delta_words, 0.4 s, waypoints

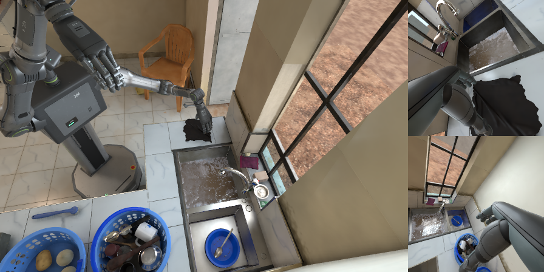R -271 444 533, 0 100 0, 84 0 -55, 114, tips 18 -13 147, 25 124 148, 5 125 149, -15 125 145, -33 123 122. L 80 1210 959, -1 98 19, -53 -17 83, 110, tips 18 8 148, 25 -120 149, 4 -120 149, -15 -121 145, -33 -116 126. Camera 2103, 7 81 58, 100 -8 0

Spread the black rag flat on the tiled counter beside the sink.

R right 0 L left 36 down 12 away 29 cw 17 tipleft 3 open 1t500500500i500500499m500499500r500500500l499497498
